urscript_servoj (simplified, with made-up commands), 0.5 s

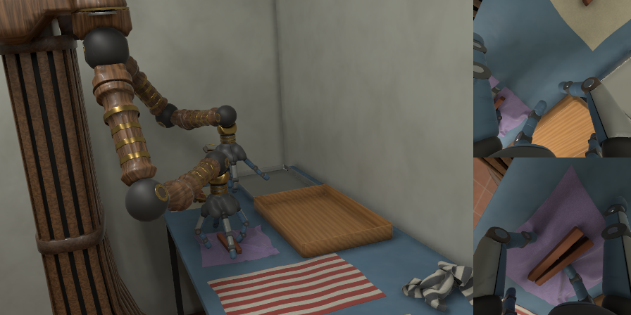R joints 86 39 -134 121 27 -92 56, 379 -162 17, 0 0 -100, 100 0 0, 83, tips 0 -53 177, 134 0 167, 0 50 177, -138 0 164. L joints 54 46 -107 119 44 -99 -22, 481 99 119, 0 0 -100, 0 100 0, 42, tips 0 31 179, 146 0 157, 0 -30 178, -144 0 159. Torso joints 513. Base. Camera 98 -1669 725, 22 94 -26, 97 -25 -8
right: servoj([1.4977, 0.6728, -2.3355, 2.1146, 0.4638, -1.6044, 0.9774])
right: rq_move(146)
right: set_thumb([0.000, -0.053, 0.177])
right: set_index([0.134, 0.000, 0.167])
right: set_middle([0.000, 0.050, 0.177])
right: set_ring([-0.138, 0.000, 0.164])
left: servoj([0.9457, 0.7943, -1.8636, 2.0709, 0.7637, -1.7262, -0.3926])
left: rq_move(201)
left: set_thumb([0.000, 0.031, 0.179])
left: set_index([0.146, 0.000, 0.157])
left: set_middle([0.000, -0.030, 0.178])
left: set_ring([-0.144, 0.000, 0.159])
set_torso([0.513])
set_base([0.000, 0.000, 0.0000])

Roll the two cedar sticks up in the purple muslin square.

right: servoj([1.4977, 0.6728, -2.3348, 2.1146, 0.4649, -1.6050, 0.9768])
right: rq_move(124)
right: set_thumb([0.000, -0.062, 0.179])
right: set_index([0.144, 0.000, 0.160])
right: set_middle([0.000, 0.061, 0.179])
right: set_ring([-0.145, 0.000, 0.158])
left: rq_move(200)
left: set_index([0.147, 0.000, 0.157])
left: set_ring([-0.146, 0.000, 0.158])
